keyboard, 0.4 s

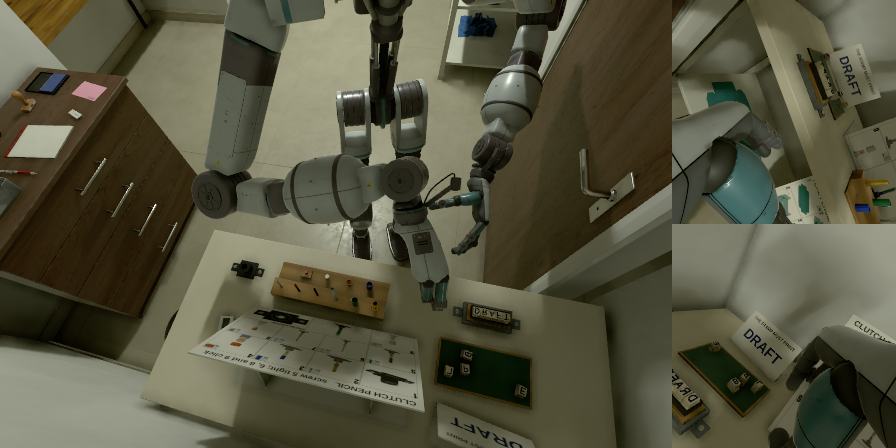R 134 737 213, 10 96 -25, 9 -25 -96, 33, tips 24 22 137, 23 96 144, 8 54 93. L 225 876 422, -88 15 -45, -46 -47 75, 119, tips 21 14 152, 30 -130 154, 6 -130 154. Base. Camera 890, -9 89 45, 100 10 0

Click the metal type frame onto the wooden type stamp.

R> a88 r14 w14 k12 q13 j4 x2 thumb 0 1 -1 index 0 -1 0 middle 0 1 0
